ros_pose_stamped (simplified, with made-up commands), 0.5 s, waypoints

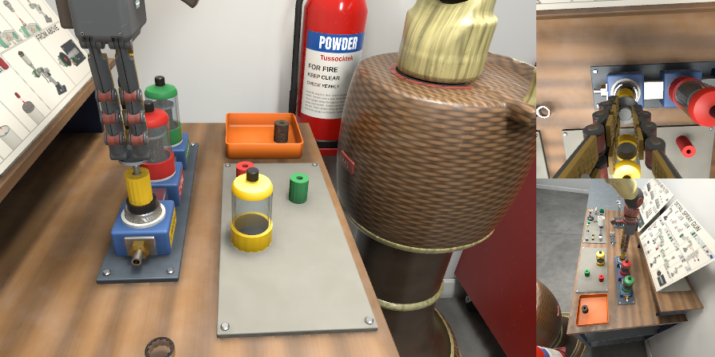R 613 216 1023, 0 0 -100, -19 -98 0, 16. Camera 580 672 1242, -25 -81 -53, -96 27 3
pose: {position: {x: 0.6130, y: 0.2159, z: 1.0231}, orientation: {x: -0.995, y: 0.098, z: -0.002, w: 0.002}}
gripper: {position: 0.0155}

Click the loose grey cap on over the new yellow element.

pose: {position: {x: 0.6132, y: 0.2152, z: 1.0179}, orientation: {x: -0.995, y: 0.098, z: -0.002, w: 0.001}}
gripper: {position: 0.0073}
